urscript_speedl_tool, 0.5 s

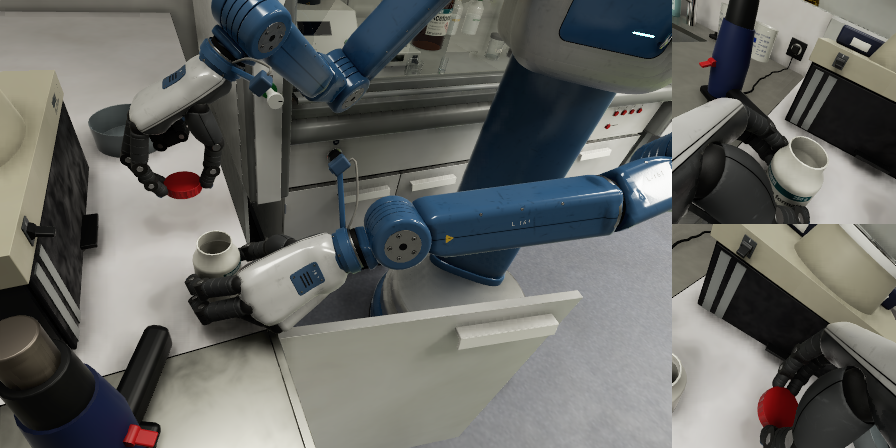R -211 401 517, -1 100 1, -96 0 -29, 49, tips 22 31 176, 34 99 178, 9 102 178, -15 61 79, -31 59 72. L -128 470 386, -72 55 43, 51 0 86, 57, tips 22 -26 177, 34 -104 178, 8 -104 177, -14 -57 86, -30 -57 78. Camera 1411, 7 67 74, 99 -11 0

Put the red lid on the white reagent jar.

speedl(in_tool([0.087, -0.021, -0.042, -0.01, -0.01, -0.71]), a=5) # right
rq_move(191) # right
set_thumb([0.000, 0.002, 0.000]) # right
set_index([0.000, -0.003, 0.000]) # right
set_middle([0.000, 0.000, 0.000]) # right
set_ring([0.000, 0.000, 0.000]) # right
set_little([0.000, 0.000, 0.000]) # right
speedl(in_tool([0.000, 0.000, 0.000, 0.00, 0.00, 0.00]), a=5) # left
rq_move(177) # left
set_thumb([0.000, 0.000, 0.000]) # left
set_index([0.000, 0.000, 0.000]) # left
set_middle([0.000, 0.000, 0.000]) # left
set_ring([-0.002, -0.001, -0.009]) # left
set_little([-0.002, -0.003, -0.008]) # left
